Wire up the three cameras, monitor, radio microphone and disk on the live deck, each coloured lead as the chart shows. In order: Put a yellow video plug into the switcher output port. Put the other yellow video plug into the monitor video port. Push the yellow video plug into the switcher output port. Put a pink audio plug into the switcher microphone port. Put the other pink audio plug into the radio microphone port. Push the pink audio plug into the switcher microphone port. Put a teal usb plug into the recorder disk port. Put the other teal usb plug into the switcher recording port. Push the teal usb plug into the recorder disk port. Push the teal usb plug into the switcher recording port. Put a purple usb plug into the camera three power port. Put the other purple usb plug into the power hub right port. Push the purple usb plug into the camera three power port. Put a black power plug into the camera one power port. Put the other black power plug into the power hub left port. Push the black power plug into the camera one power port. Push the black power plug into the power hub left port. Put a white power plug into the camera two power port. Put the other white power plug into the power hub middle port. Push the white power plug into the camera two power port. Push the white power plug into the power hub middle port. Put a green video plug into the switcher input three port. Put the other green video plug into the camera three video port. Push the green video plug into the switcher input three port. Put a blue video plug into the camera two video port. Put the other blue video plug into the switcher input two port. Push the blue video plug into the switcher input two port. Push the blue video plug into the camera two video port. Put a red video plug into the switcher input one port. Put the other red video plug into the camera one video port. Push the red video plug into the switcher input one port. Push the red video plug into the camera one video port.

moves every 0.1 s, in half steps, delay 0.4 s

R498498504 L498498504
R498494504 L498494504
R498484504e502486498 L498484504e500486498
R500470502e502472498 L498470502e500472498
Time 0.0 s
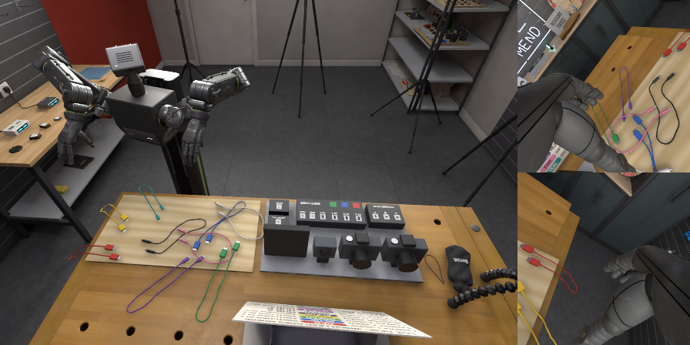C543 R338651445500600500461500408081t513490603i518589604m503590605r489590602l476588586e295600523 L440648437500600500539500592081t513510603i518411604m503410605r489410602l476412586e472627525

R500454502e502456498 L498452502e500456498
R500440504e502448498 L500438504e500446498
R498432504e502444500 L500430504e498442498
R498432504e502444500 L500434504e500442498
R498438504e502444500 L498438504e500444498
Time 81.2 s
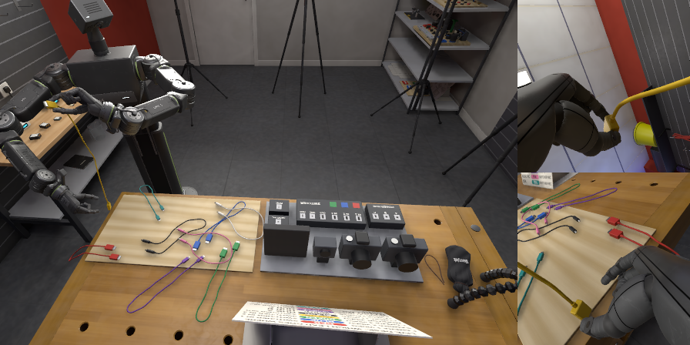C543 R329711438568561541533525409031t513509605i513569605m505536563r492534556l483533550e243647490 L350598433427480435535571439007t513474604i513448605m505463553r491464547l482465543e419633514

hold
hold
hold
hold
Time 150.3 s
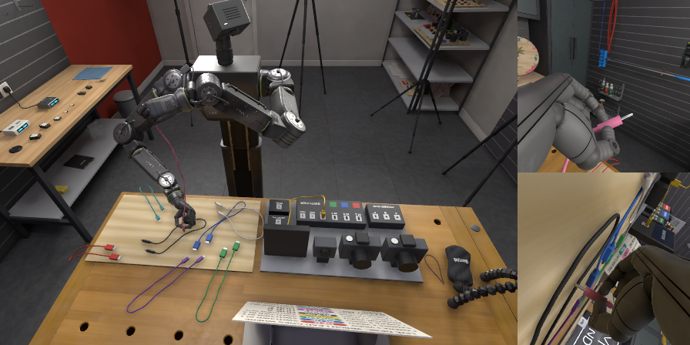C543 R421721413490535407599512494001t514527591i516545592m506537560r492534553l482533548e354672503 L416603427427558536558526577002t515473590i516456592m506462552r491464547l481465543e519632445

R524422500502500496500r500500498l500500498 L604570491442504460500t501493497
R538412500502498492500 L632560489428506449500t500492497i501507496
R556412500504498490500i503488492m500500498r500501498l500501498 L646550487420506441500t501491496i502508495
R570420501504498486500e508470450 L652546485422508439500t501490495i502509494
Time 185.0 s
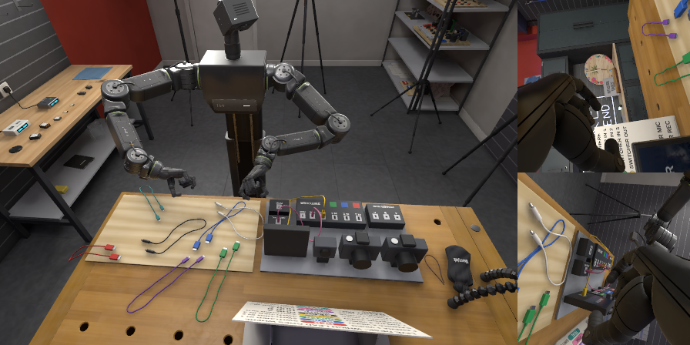C543 R428681423549565442576500565024t513514591i514565591m505536562r492534556l482533550e361622493 L489679413523554419588524541025t513486591i513434592m505464562r492467555l482467550e569660488

B483434501
B483435500
B483438500
B485442500
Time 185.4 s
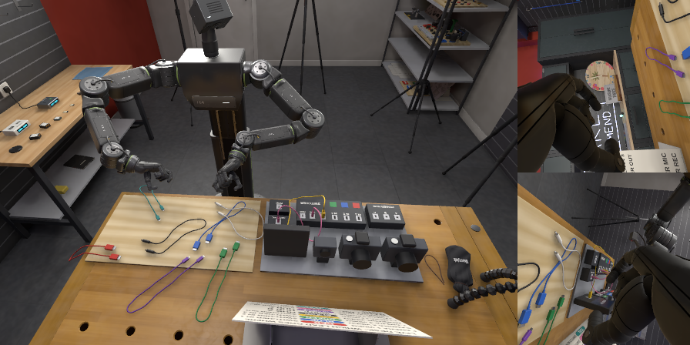C543 R404681432549565442576500565024t513514591i514565591m505536562r492534556l482533550e339622501 L465679422523554419588524541025t513486591i513434592m505464562r492467555l482467550e547660496

B487449500
B489458500
B491469501
B495479500
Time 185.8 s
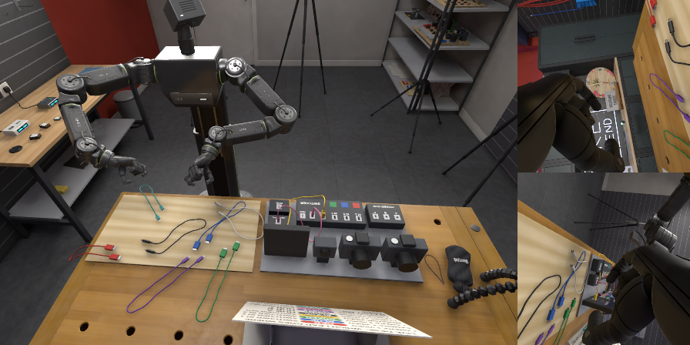C543 R378681441550564442576500565024t513514591i514565591m505536562r492534556l482533550e314622510 L439679431523554419588523541025t513486591i513434592m505464562r492467555l482467550e521660505

hold
hold
hold
hold
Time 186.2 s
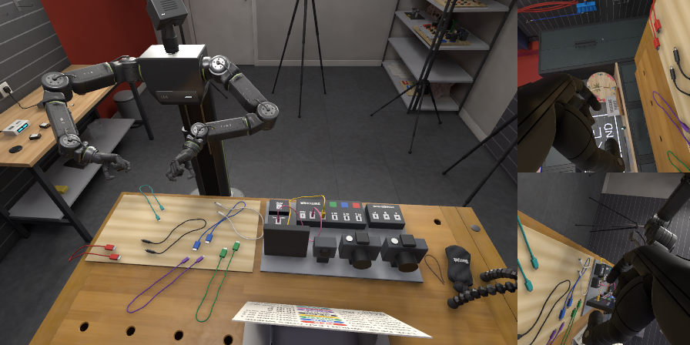C543 R362681447550564442576500565024t513514591i514565591m505536562r492534556l482533550e295622517 L422679437524554419588523541025t513486591i513434592m505464562r492467555l482467550e502660512

hold
L496496506
hold
hold
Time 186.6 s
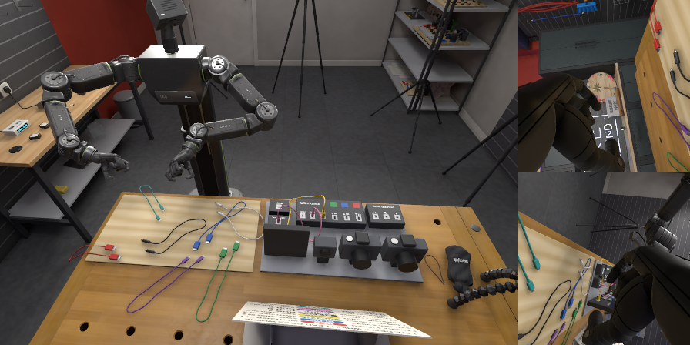C543 R362681446550565442576500565024t513514591i514565591m505536562r492534556l482533550e294622517 L423679436523554419588524541025t513486591i513434592m505464562r492467555l482467550e501660512

hold
L484520500504496498500
L460544498508494496500
L432574495514490492500
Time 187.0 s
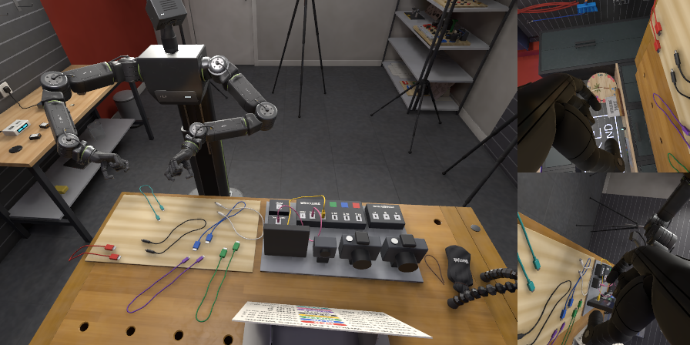C543 R362681447550564442576500565024t513514591i514565591m505536562r492534556l482533550e294622517 L422679437523554419588524541025t513486591i513434592m505464562r492467555l482467550e501660512

L412596493518486490500
L400610491520484490500
L394618491520482488500
L394618491520482488500e356546473
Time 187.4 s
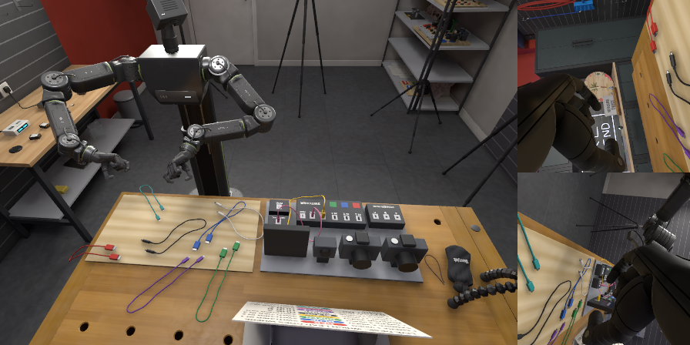C543 R362681447550564442576500565024t513514591i514565591m505536562r492534556l482533550e294622517 L418685436526556421587521544025t513486591i513434592m505464562r492467555l482467550e496664510

L396616493522482488500
L408602495520486490500
L424584497516488492500
L452554500
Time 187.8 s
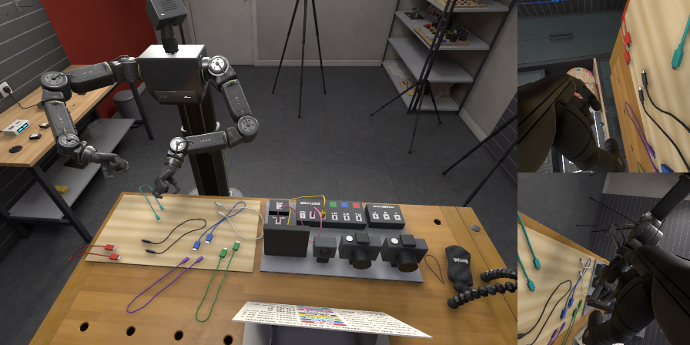C543 R362681447550564442576500565024t513514591i514565591m505536562r492534556l482533550e294622517 L405700434535562430584512553025t513486591i513434592m505464562r492467555l482467550e482671505

hold
hold
hold
L502500502
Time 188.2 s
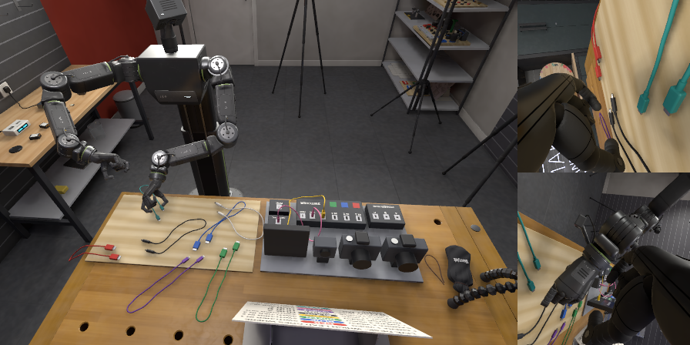C543 R362681447550564442576500565024t513514591i514565591m505536562r492534556l482533550e294622517 L391717433545566440580501560025t513486591i513434592m505464562r492467555l482467550e460676503

hold
L500506502t501495500i501505500
L500518500502502500500
L502532500502504500500i501505500
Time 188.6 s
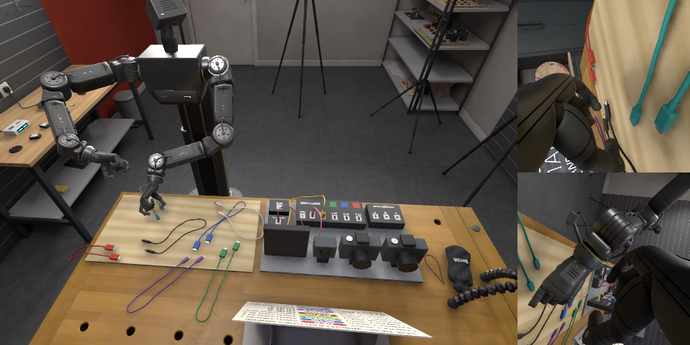C543 R362681447550564442576500565024t513514591i514565591m505536562r492534556l482533550e294622517 L389719433545567441579500561025t513486591i513434592m505464562r492467555l482467550e456677503

L502542500i500505500
L502546502500504500500i500505500
L502540504t500499500i500505500
L502530504t500497500i500505500
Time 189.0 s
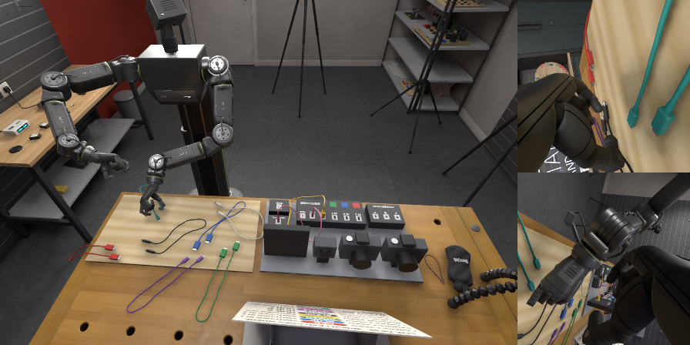C543 R362681447550564442576500565024t513514591i514565591m505536562r492534556l482533550e294622517 L388720433545567441580500561019t514482591i514439592m505464562r492467555l482467550e455677503

Lt501496500i501505500
Lt501496500i501505500
Lt501496500i501505500
Lt501496500i501506500
